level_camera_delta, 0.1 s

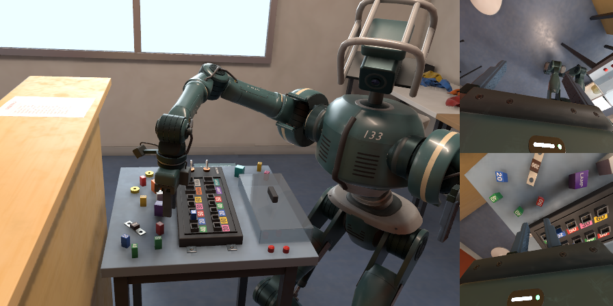R -114 528 825, -4 100 1, 13 -1 99, 29. L 411 358 483, 0 100 0, -66 0 75, 110. Base. Camera 620, 3 41 91, 100 -6 0

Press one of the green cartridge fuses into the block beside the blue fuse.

R493500494500483503500 L500500500
